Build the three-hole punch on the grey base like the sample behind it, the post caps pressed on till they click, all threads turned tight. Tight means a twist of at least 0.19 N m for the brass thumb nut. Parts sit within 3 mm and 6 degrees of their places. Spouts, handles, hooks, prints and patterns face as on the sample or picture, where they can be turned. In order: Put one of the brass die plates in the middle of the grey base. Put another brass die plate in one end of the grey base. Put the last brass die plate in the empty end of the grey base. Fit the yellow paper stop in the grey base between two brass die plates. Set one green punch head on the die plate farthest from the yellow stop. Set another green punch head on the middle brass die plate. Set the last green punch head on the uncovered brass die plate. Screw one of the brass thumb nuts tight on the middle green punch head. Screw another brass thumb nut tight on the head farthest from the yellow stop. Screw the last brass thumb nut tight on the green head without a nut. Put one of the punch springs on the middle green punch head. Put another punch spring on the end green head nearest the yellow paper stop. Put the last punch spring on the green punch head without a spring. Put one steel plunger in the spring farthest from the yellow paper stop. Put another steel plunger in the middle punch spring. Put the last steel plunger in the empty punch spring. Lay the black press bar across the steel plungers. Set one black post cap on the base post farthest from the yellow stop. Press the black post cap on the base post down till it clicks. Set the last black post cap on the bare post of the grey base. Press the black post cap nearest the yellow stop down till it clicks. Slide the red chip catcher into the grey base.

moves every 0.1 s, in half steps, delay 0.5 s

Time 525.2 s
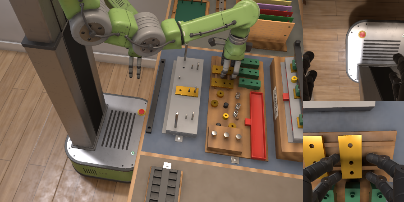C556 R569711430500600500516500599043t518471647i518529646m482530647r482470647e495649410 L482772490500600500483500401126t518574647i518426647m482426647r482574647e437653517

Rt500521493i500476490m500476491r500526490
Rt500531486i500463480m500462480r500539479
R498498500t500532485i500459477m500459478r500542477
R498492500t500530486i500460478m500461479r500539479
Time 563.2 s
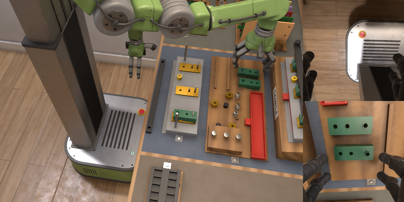C556 R589705431500600500402500520085t518450646i518551647m482550647r482450647e514635413 L482772490500600500483500401126t518574647i518426647m482426647r482574647e436654517

hold
hold
hold
hold
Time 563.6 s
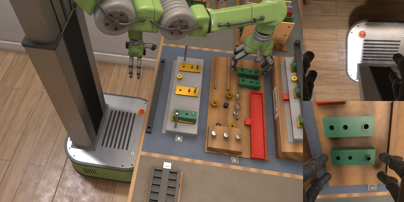C556 R588710431500600500402500521085t518450646i518551647m482550647r482450647e514636413 L482772490500600500483500401126t518574647i518426647m482426647r482574647e436654517

hold
R498498498
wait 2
Rt500505500i500494500m500495500r500505500
Rt500511500i500489500m500489500r500510500
R498498498t500511500i500488500m500488500r500511500
Rt500508500i500488500m500488500r500511500
Rt500494500i500501500m500488500r500512500
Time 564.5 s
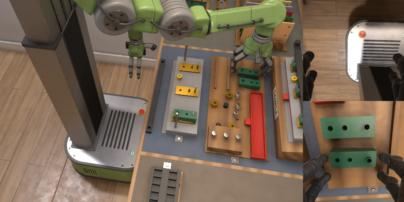C556 R588711430500600500402500521085t518450646i518551647m482550647r482450647e514637413 L482772490500600500483500401126t518574647i518426647m482426647r482574647e436654517

Rt500501500i500498500m500499500r500501500
Rt500514499i500481498m500485497r500515497
Rt500528495i500463491m500471490r500529490
Rt500535491i500453484m500460483r500540483
